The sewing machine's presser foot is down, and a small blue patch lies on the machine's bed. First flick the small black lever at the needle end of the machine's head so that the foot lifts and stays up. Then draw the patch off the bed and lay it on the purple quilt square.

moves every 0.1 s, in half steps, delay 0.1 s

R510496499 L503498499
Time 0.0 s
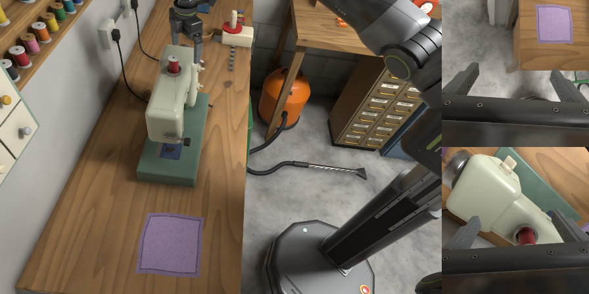C552 R485636451500600500564500423110e555558441 L541648254447582522517485597110e627639271

R509488496505498499500
R509478493514496496500
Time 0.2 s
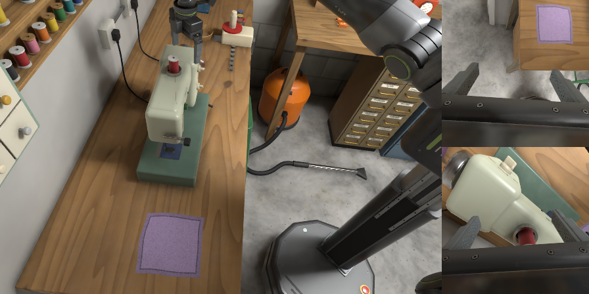C552 R485636451501600501564500423110e555558441 L541648254448582522517485597110e627639271

R507468488524494495500
R507462483529492494500
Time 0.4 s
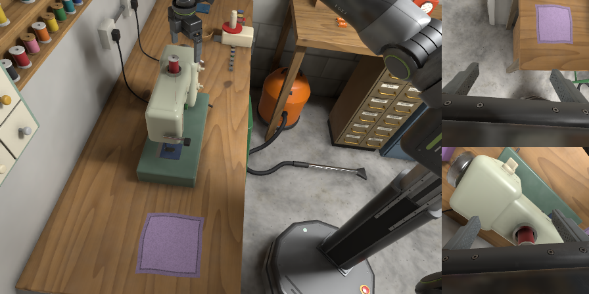C552 R485634450502600507566504425110e554556440 L541648254448582522517485597110e627639271

R508456482533490496500
R507456481533486496500e492478486
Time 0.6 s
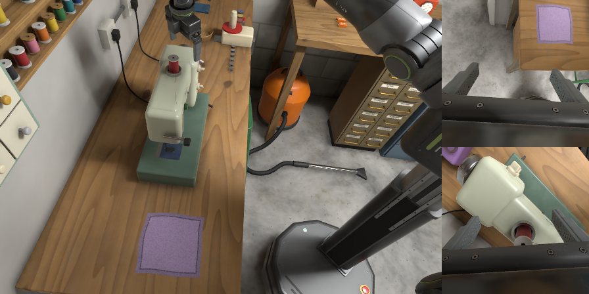C552 R484630448504598519568511428110e553553438 L541648253448582522517485597110e627639271

R509460477532482498500e497496494
R508466475529480498500e501502503
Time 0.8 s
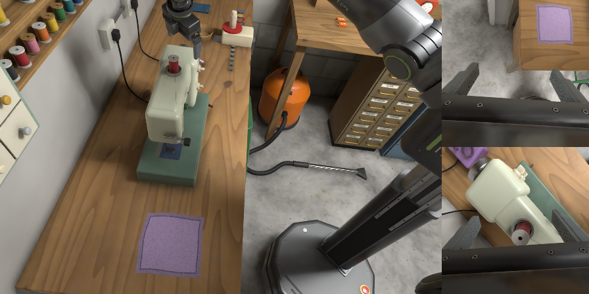C552 R484626445504595532573519434110e551550436 L541648253448582522517485597110e627639271

R511468474526478499500e499506502
R511474469523474500500e501514503
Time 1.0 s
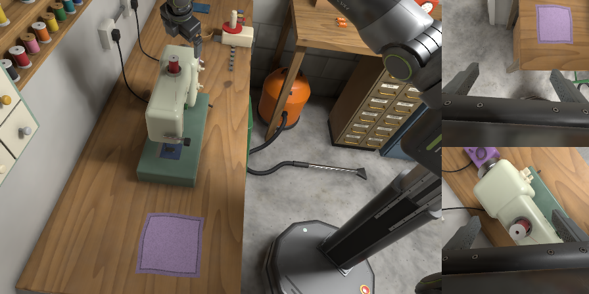C552 R483623442501591542578525443110e551550436 L541648253448582522517485597110e626639271

R512480468522472499500e500516507
R513486466520470498500e501528510
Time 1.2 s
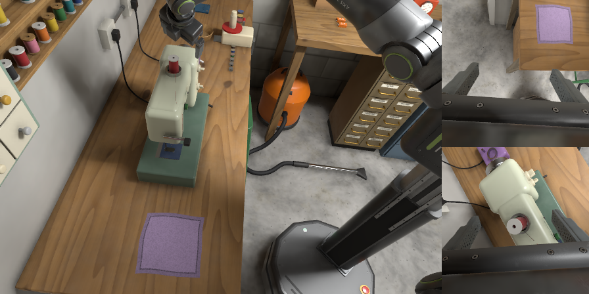C552 R483620439497587550583530454110e551550436 L541648254447582522517485597110e626638272

R511490465517470498500e502534513
R512496463514468499500e501540510
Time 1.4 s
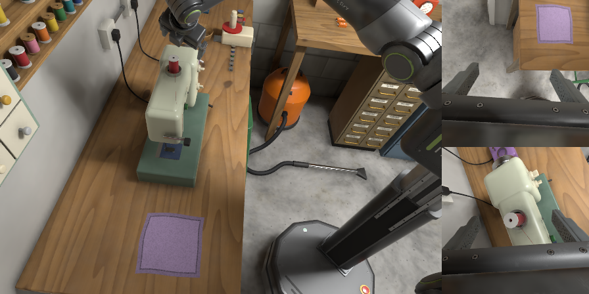C552 R484619434491583556588532466110e551552437 L541648253448582522517485597110e626639271

R512500463514468496500e501544514
R515506462514466496500e500550512
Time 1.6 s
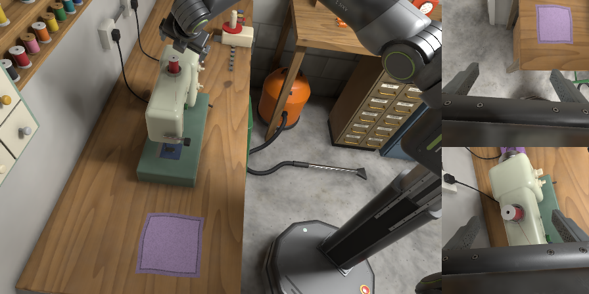C552 R484620430485580559592533479110e551555438 L541648253448582522517485597110e627638272

R514510460511466497500
R514510460511468497500
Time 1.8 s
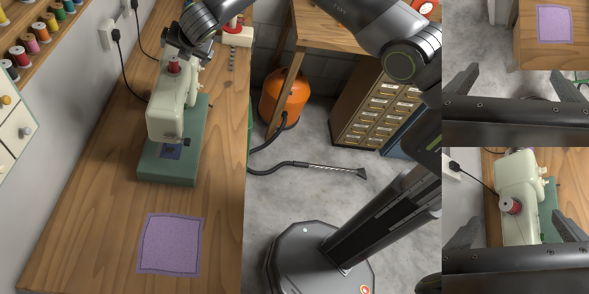C552 R485621425478577560594533493110e552559438 L541648254447582522517485597110e626639271

R514514460509466496500 L504500500
R514516460509466496500
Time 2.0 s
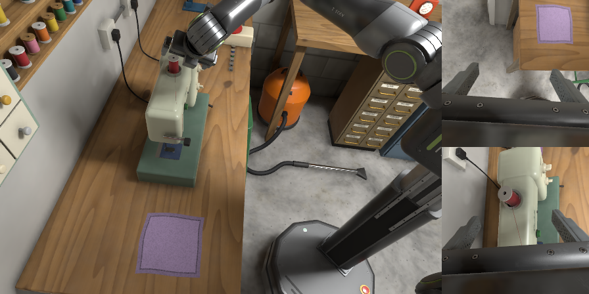C552 R486622420471575560595531506110e552564439 L541648253448582522517485597110e626638272

R514518460509466496500
R515520458509466496500
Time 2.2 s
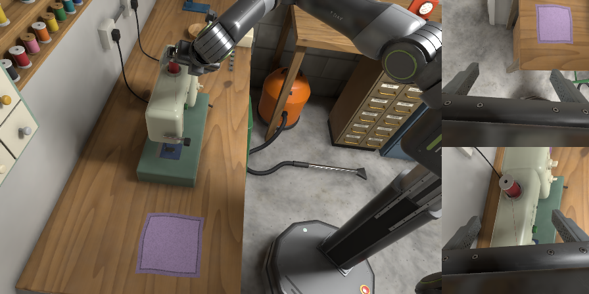C552 R487624416465573558594529520110e552569440 L541648254448582522517485597110e627639272

R516522456508466498500
R517524455506466497500
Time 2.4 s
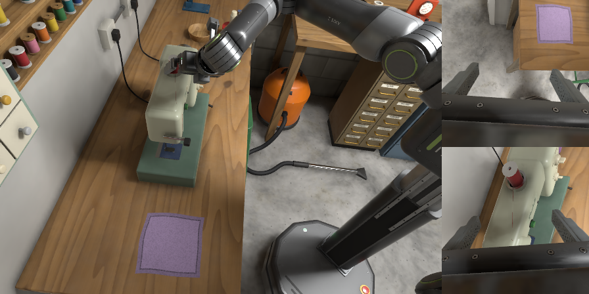C552 R488627411458572556590527533110e552576440 L541648254448582522517485597110e627639272

R517526455506466497500
R517528455507466500500
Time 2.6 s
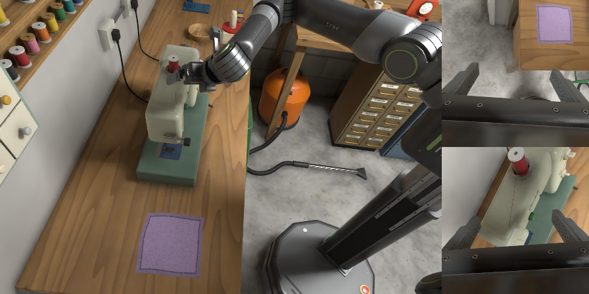C552 R490630406452571552586525545110e553582440 L541648254448582522517485597110e627639272

R518530453507464500500
R518532453507464500500
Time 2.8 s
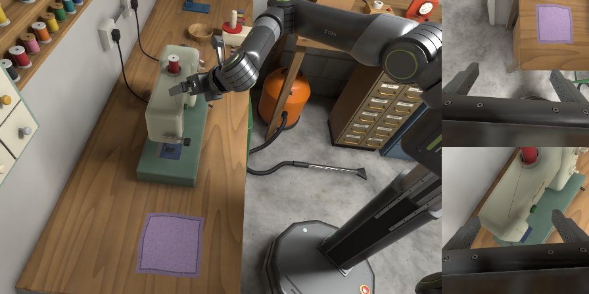C552 R491633400445569547579523557110e555590440 L541648254448582522517485597110e627639272

R518536453507466500500
R521538452506466501500
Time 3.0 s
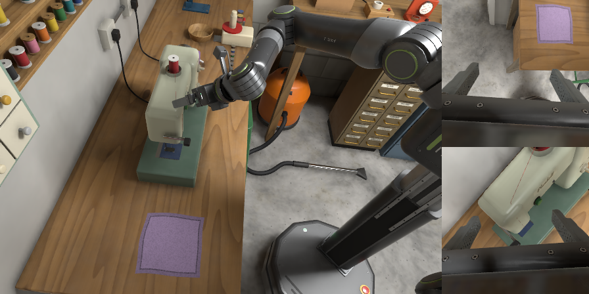C552 R493637395440568541570521568110e557599439 L541648254448582522517485597110e626639272

R519542451508464502500
R518544453510466503500
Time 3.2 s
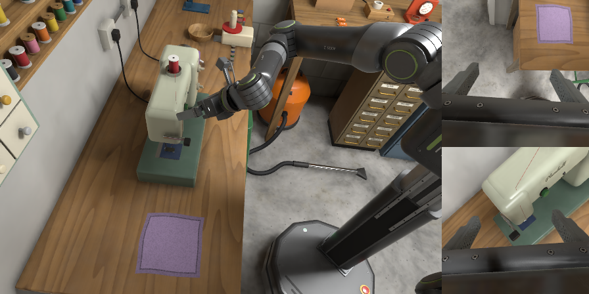C552 R495642390434567534560520577110e561608437 L541648254448582522517485597110e626639272

R520546454509466505500
R520550454510466506500
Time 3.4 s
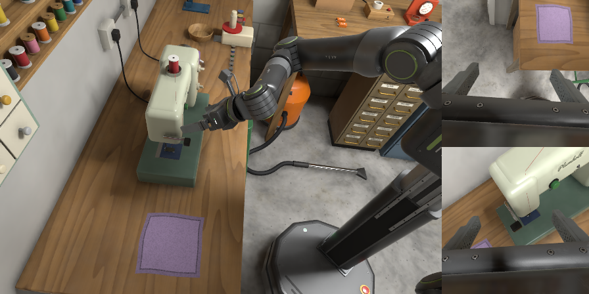C552 R497647385429565528550517585110e567619434 L541648254448582522517485597110e626639272

R521554457513468505500
R521556457515468506500
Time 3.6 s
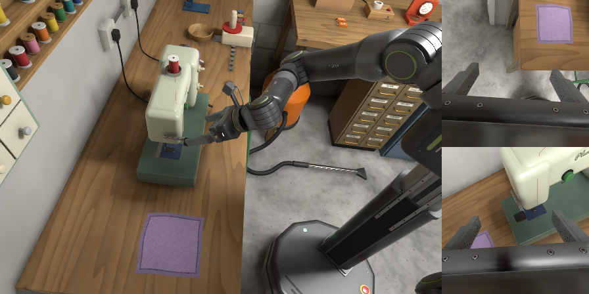C552 R499653380425562521538515591110e575628431 L541648254448582522517485597110e626639272

R521558457517468507500
R523558458517470507500
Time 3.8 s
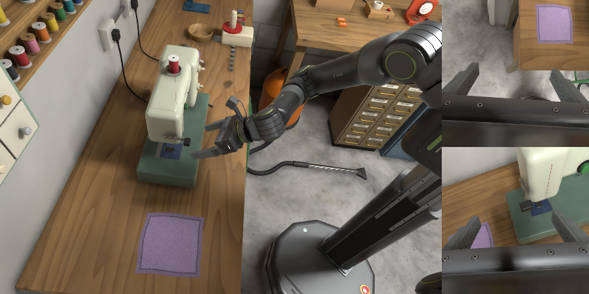C552 R501660375421559516526510596110e584637426 L541648254448582522517485597110e626639272

R521550464515474506500
R517538471511480504500
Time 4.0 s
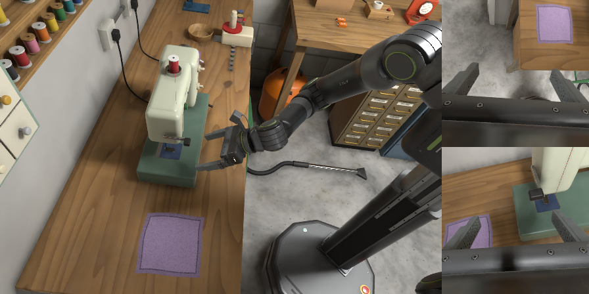C552 R503666370418557511515504599110e593644421 L541648253448582522517485597110e626639272

R513522482505488503500
R507508492
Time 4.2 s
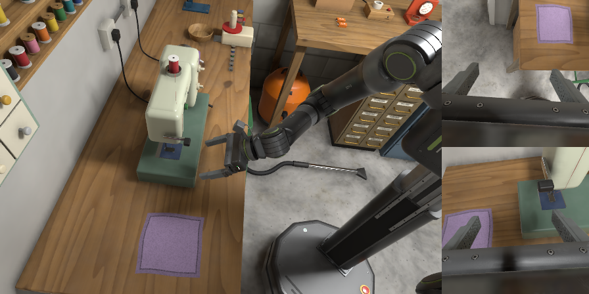C552 R504670367417555507509500600110e599647417 L541648253447582522517485597110e626638272

hold
R502498501500500500500
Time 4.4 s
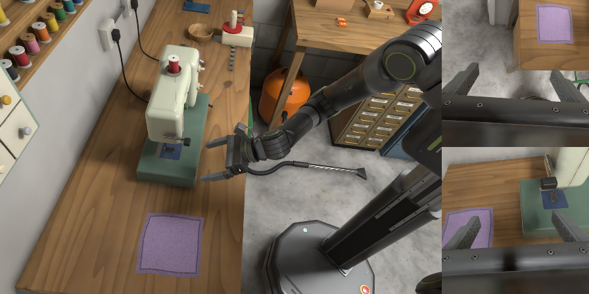C552 R505671367417555507508500600110e601648416 L541648254448582522517485597110e626638272

hold
R490504501
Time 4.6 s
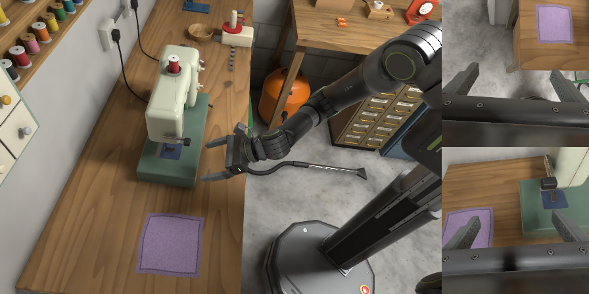C552 R505671367417555507508500600110e601648416 L541648254448582522517485597110e626638272

R473516503
R460520502500502500500
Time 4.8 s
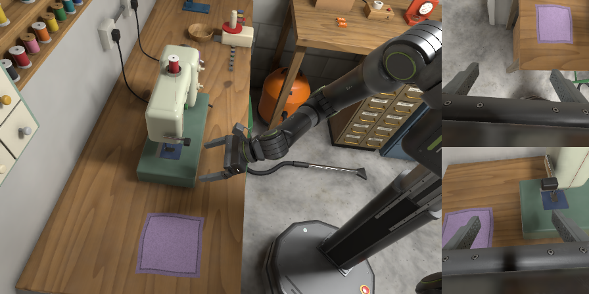C552 R503672367417555507508500600110e600648416 L541648254447582522517485597110e626638272

R455520501
R459506504
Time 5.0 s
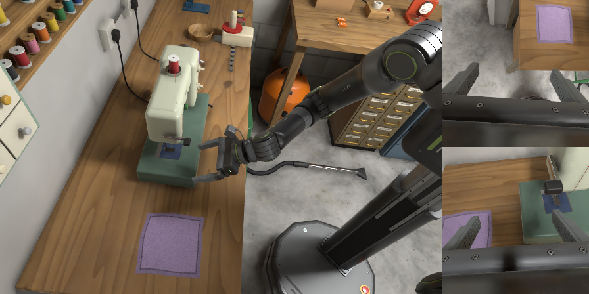C552 R497674367417555507509500600110e596648415 L541648254447582522517485597110e626638272

R466486503
R478466501
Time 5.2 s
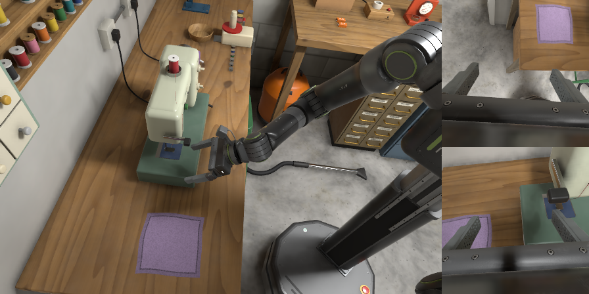C552 R493675368417555507509500600110e592647415 L541648253448582522517485597110e626638272

R490456501
R490452501
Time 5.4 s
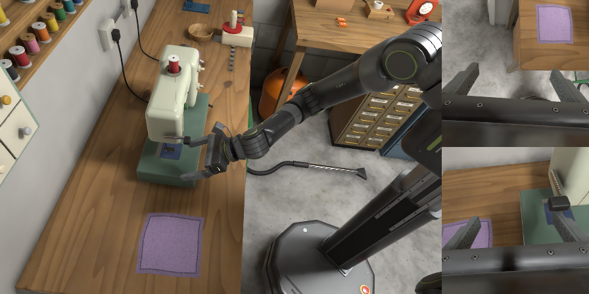C552 R491671368417555507509500600110e588646416 L541648254447582522517485597110e626639272

R487452502
R485456503
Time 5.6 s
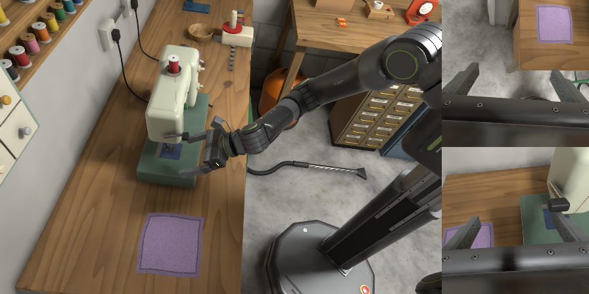C552 R489666368417555507509500600110e585643418 L541648254447582522517485597110e626639272

R481462501
R486474501
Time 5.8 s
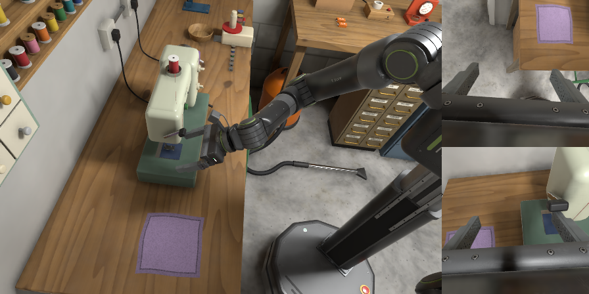C552 R487662369417555507509500600110e581641420 L541648254448582522517485597110e626639272

hold
R503496499
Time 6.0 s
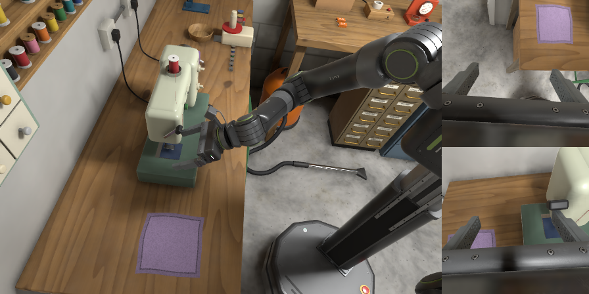C552 R485659369417555507509500600110e578639421 L541648254448582522517485597110e626638272

hold
hold
hold
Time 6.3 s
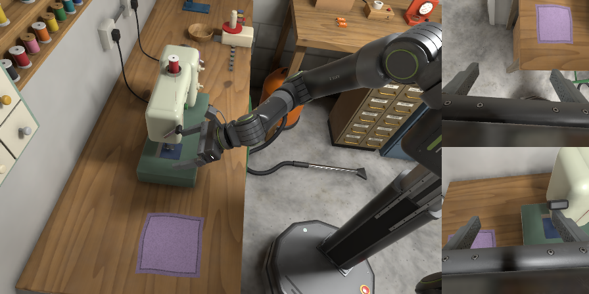C552 R485659368417555507509500600110e577639421 L541648254448582522517485597110e626639272

hold
R504496500
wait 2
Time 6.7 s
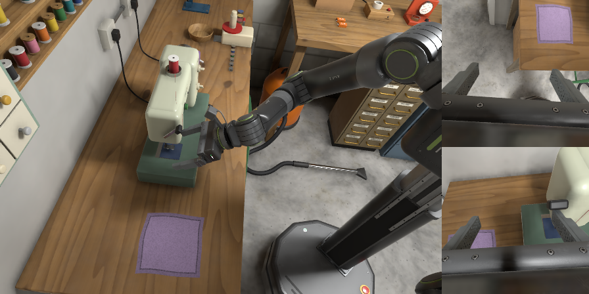C552 R486659368417555507509500600110e578639421 L541648254448582522517485597110e626639272

R507500500
R521516500
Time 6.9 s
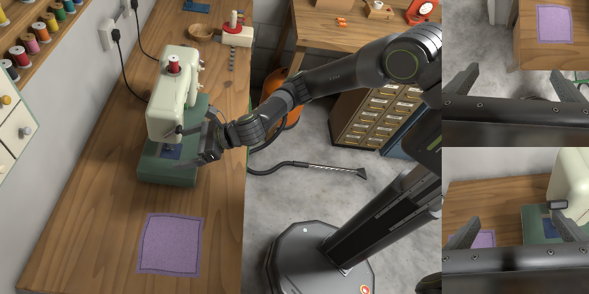C552 R486659368417555507509500600110e578639421 L541648254448582522517485597110e626639272

R536534502500500500495
R537550520
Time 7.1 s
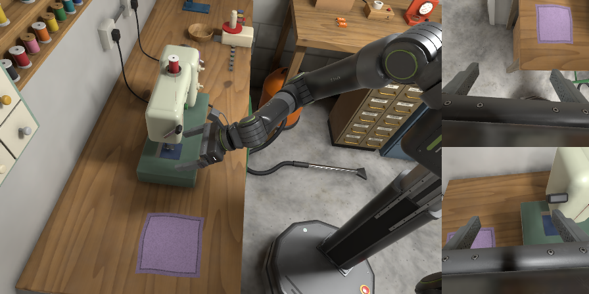C552 R488662369417555507509500600110e580640420 L541648254448582522517485597110e626639272

R530562541500500500487
R517566558499500497500
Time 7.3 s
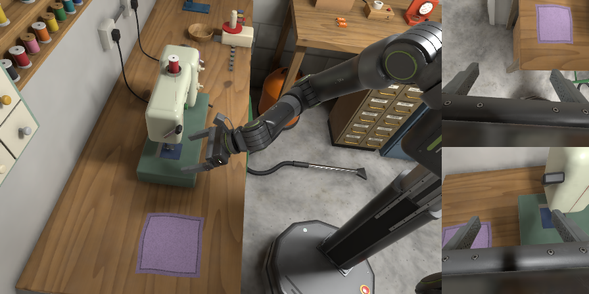C552 R492668371417555507509500600106e586642421 L541648253447582522517485597110e626639272

R503564569499500497490
R494562570499500497500
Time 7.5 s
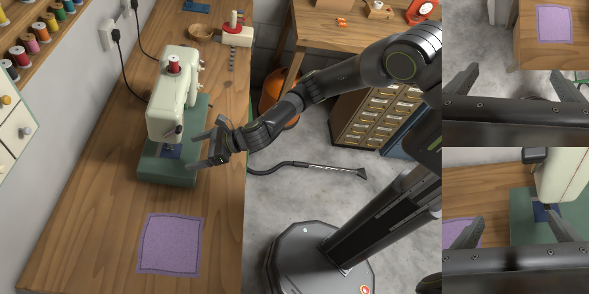C552 R493676378417556507509500600090e590640425 L541648254447582522517485597110e626639272

R488560567500500496500
R482554559
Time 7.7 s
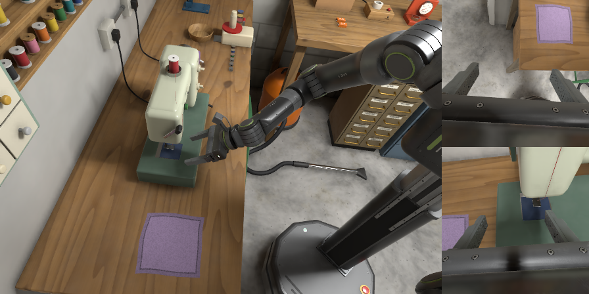C552 R492683386418557507509500600089e591638429 L541648254448582522517485597110e626638272

R471548550
R463542539
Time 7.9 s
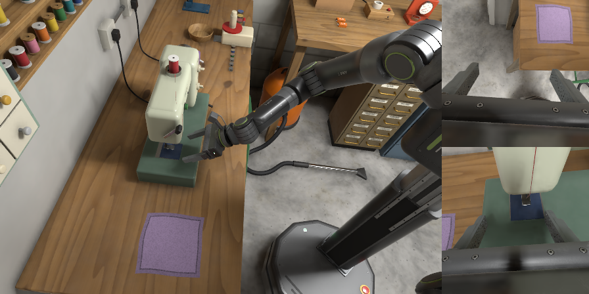C552 R489689393419558507509500600089e591636430 L541648254448582522517485597110e626638272

R460536528
R465526516
